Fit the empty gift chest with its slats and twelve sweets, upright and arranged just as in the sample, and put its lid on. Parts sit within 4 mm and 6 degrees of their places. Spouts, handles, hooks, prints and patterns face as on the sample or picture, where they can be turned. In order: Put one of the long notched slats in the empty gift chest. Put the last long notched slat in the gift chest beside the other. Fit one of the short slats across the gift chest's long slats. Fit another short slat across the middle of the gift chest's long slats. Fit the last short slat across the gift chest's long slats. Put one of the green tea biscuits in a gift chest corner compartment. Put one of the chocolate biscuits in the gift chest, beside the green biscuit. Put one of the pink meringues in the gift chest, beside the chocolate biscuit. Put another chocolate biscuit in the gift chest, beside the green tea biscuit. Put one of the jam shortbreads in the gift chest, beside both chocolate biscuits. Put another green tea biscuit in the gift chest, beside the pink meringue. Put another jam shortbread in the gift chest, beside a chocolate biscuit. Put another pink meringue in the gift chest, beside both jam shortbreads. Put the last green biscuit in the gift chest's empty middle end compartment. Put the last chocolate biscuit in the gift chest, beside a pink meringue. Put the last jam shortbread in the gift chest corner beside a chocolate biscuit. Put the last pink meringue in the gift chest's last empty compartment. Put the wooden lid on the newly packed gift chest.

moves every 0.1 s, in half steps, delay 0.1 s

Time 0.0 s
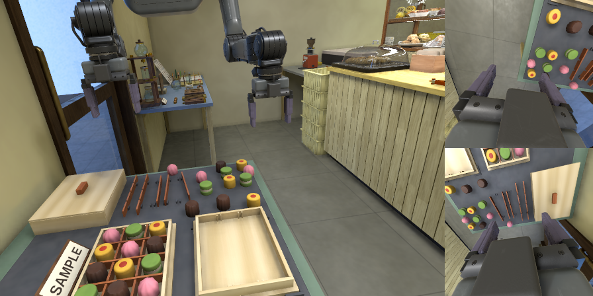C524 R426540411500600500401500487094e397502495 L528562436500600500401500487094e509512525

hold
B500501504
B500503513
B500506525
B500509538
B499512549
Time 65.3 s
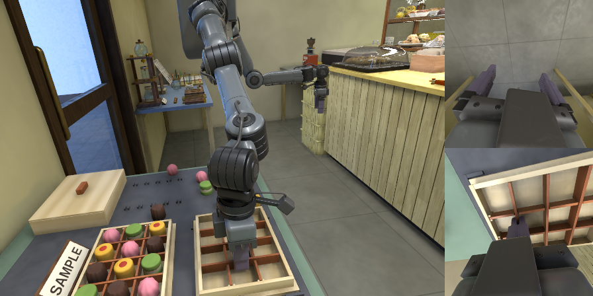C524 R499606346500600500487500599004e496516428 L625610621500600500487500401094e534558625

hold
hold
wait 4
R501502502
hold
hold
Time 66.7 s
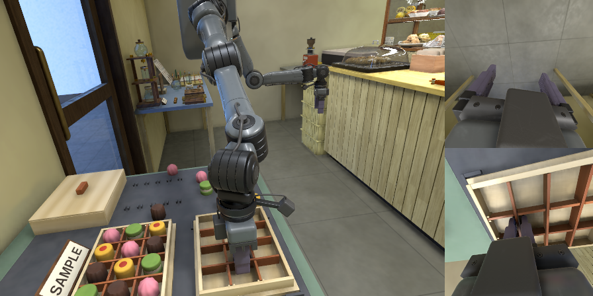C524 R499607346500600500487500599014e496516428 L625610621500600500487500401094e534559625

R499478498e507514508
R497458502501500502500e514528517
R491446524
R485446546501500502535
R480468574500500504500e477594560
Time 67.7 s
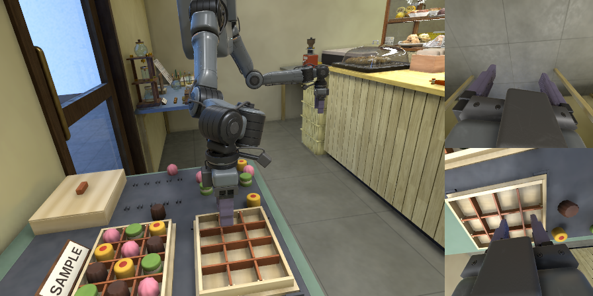C524 R491594374495600498486501599049e480547451 L625610621500600500487500401094e534558625

R467502600502500503500e420538590
R469502599501500506500e430528591
R469502599501502506500e441524594
R469502599500502504500e449518596
R470502596e452510592
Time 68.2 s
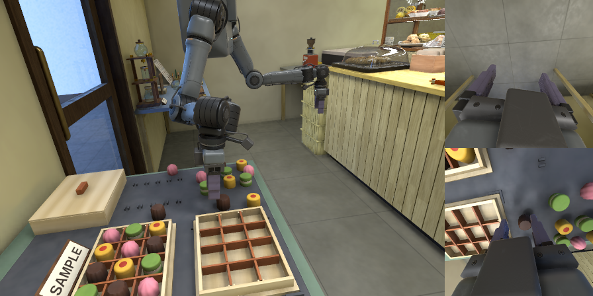C524 R482595401491600498486500599049e459557476 L625610621500600500487500401094e534558625

R472502592501500502500e454500584
R478502577502500503500e456494567
R483500558500500504500
R490500531
R497500511501500502500
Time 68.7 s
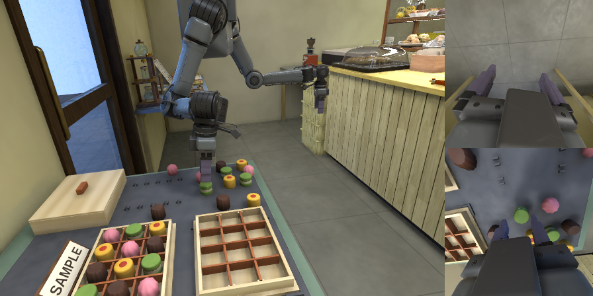C524 R476595421488599498487501599049e446557496 L625610621500600500487500401094e534558625

hold
hold
R500516500
R500530500500500500497
R500534500
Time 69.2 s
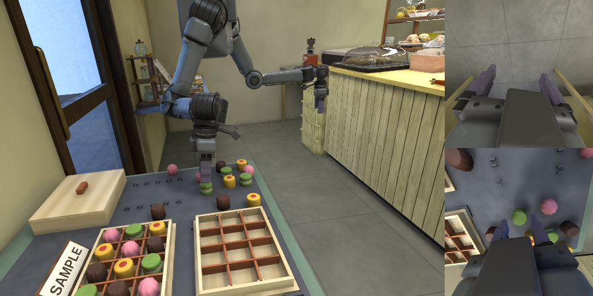C524 R476597422488599498487500599049e446557498 L625610621500600500487500401094e534558625

R500532500
R500524500
R498514501500500500497
R500506500
R499502498500500500497
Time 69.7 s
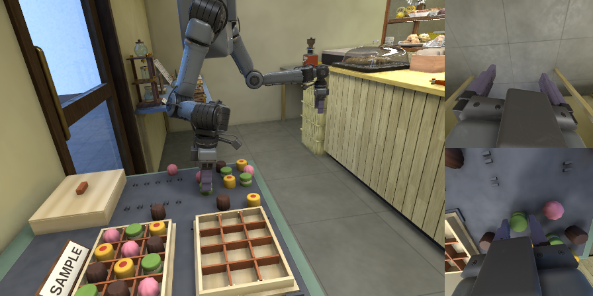C524 R476604422488599499486500599043e450559500 L625610621500600500487500401094e534558625

hold
R500500500500500500497
hold
R500500500500500500497
R500500500
R500496500
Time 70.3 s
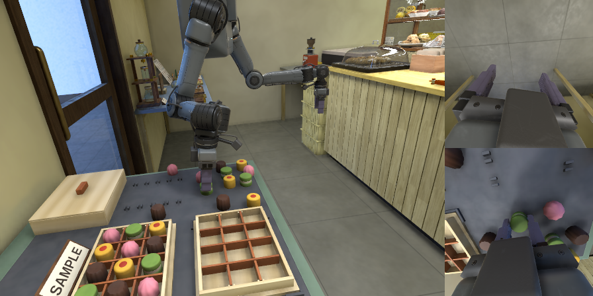C524 R476604422488599499487500599037e451559500 L625610621500600500487500401094e534558625

R500476500
R502456499
R500454493500498500500
R502462487e497498488
R502464487500496500500e531514505
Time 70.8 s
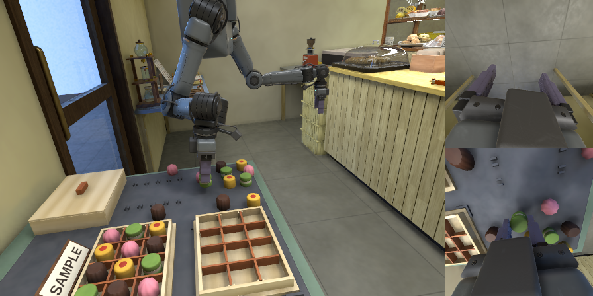C524 R476595421488599498486500599037e447557497 L625610621500600500487500401094e534558625

R504464486e572532525
R504474470500492500500e598534513
R508490433500482500500e579520464
R511498403500474500500e551504424
R510498393500470500500
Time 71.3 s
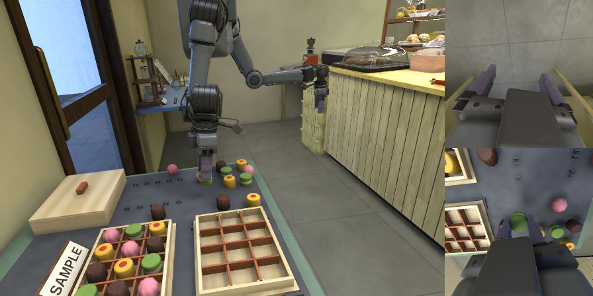C524 R478589410488599497476500597037e464563496 L625610621500600500487500401094e534558625

R511498392500470500500
R512500394498472501500
R512500394498472501500
R512500394498470501500
R513498391497470499500
